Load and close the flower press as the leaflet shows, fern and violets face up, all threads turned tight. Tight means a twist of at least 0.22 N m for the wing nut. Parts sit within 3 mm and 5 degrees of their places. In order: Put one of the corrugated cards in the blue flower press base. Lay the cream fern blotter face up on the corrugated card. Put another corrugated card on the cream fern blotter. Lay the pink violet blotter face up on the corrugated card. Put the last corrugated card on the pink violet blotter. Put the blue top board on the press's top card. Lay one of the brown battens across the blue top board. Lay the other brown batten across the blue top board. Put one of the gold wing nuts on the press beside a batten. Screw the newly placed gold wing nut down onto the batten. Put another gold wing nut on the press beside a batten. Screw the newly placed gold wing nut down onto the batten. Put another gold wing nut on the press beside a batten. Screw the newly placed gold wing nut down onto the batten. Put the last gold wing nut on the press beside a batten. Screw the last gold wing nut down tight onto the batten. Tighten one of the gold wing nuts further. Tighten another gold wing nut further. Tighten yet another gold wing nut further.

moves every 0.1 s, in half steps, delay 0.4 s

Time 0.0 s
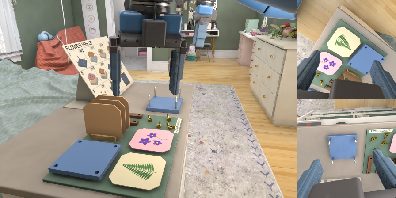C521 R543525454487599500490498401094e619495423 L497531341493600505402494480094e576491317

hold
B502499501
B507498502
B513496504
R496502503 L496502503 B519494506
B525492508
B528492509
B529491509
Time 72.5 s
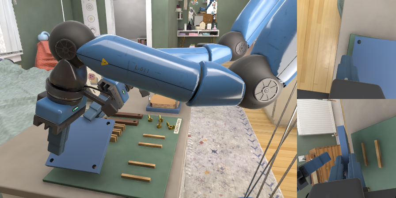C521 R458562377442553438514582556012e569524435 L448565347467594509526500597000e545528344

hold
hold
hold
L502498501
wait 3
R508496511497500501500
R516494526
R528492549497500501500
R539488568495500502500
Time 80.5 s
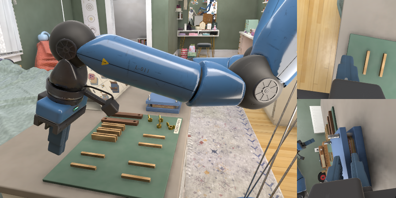C521 R518579483439535429510592537020e606539467 L448565347467594509526500597000e545528344

hold
R504490505503500499500 L502498513499498502536
R506482510509502496500 L508498527
R503490511521504491500 L517496550498500504500
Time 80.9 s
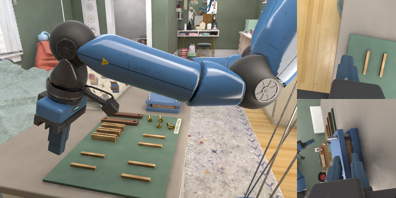C521 R519579485439535429510592537020e605539468 L448565347467594509526500597000e545528344

R500498509530504486500 L523496573499500506500
R500502509533504486500 L528498587500498504500
R499502511535504485500 L531498596501498503500
R499502511535506485500 L531502600504500502500
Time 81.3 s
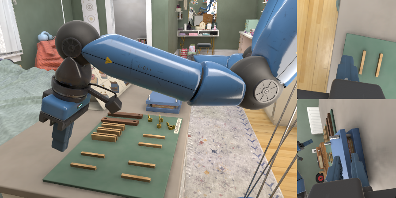C521 R520577487439543433514588544020e607539466 L450564353466594508525501597004e547529346

R498500512535506485500 L533506601506502501500
R499498511535504485500 L533508601507502499500
R498496512535504485500 L531510600505502498500
R496496516535506485500 L532514598506504497500
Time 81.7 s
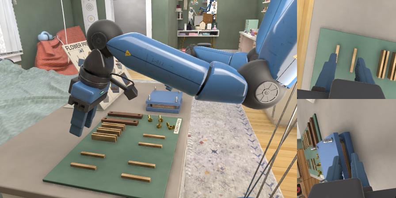C521 R519577489443566450526572565020e609540462 L457564374463593508524501597036e553532353

R495494518533506484500 L532514598506504497500
R494492520533504484500 L532518598505502498500
R495490522535504485500 L532520598504502497500
R494488524535504485500 L533524596
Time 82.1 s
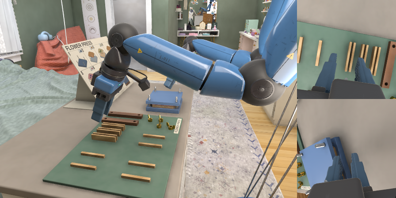C521 R519577492451583473536548580020e609541459 L464567396464593513526496597036e556533360

R491486525534504486500 L531526591496500498500
R489484526532502487500 L529526583494498499500
R489486526526500489500 L524524574493498501500
R493492517514500494500 L519518553493498501500
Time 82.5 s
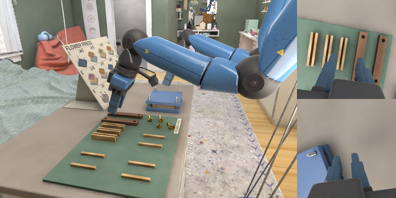C521 R517575497462592498543520588020e606541458 L471571419466593515527494596036e557531368

L513510532
R501498498 L506504514498500499500
hold
hold
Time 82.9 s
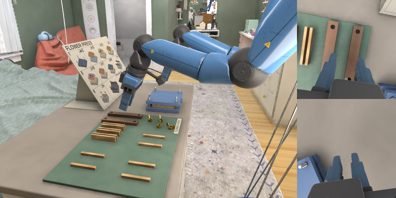C521 R515572502469594515544500590020e602540459 L476577434466594509525499597036e557528377

R500500500
hold
hold
hold
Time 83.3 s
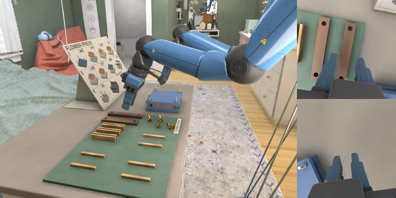C521 R515572502469594516544500590020e602540459 L477578436466594508525500597036e556527378

R502500501
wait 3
L498506499
L496514498
L496520500
L493526501
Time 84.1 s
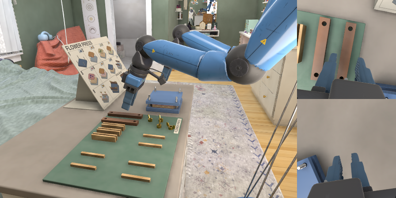C521 R515572502469594515544500590020e602540459 L477578436467594509525500597036e556527378

L492526503
L492522503500500500475
L495514502
L497510501
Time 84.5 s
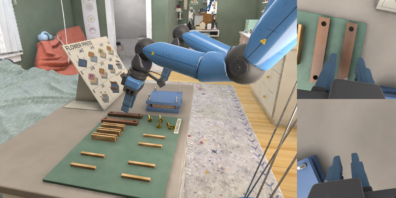C521 R515572502469594515544500590020e602540459 L476581436467594508525500597036e556527378

hold
hold
hold
hold
